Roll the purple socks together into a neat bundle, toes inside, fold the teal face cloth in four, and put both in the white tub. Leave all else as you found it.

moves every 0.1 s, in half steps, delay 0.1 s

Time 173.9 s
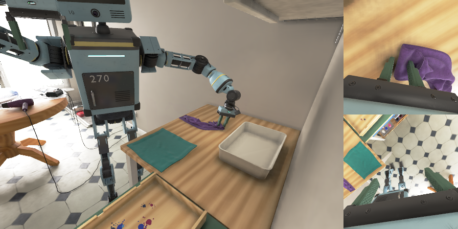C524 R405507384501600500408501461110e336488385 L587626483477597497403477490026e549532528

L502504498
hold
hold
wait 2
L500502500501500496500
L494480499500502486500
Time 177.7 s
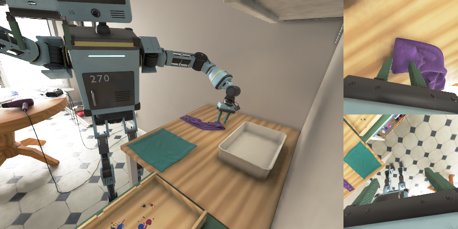C524 R405507384501600500408500461110e336488385 L587621485478597498403478490039e549528533

L498532500
L496518501
hold
hold
L498504502502500502500
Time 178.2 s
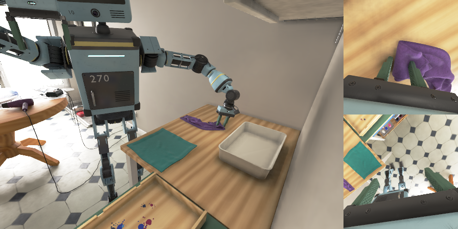C524 R405507384501600500408501461110e336488385 L587626485478598497403478490039e549531530

hold
hold
L498506500500500500461
hold
L496504499502500502500
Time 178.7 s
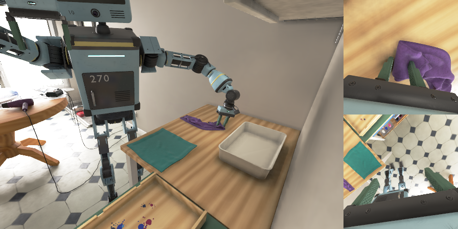C524 R405507384501600500408500461110e336488385 L587626485478597497403478490022e549531530

hold
hold
hold
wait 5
L490476497502498488500
L479446495504498474500
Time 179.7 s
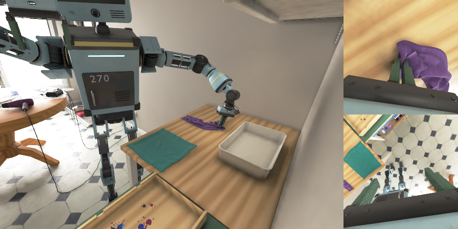C524 R405507384501600500408500461110e336488385 L586626484478597498403478489006e549530532

L465440493505496464500
L453450491506496460500
L447464490507496456500
L443492491507494453500
L439518489507494451500
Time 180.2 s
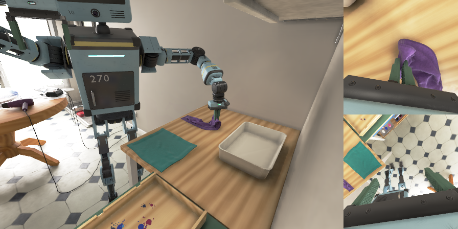C524 R405507384501600500408500461110e336488385 L575613483514599504402514485006e545518544

L449532488504496458500
L465540491501496470500
L481530495500498484500
L494514499
L500502500
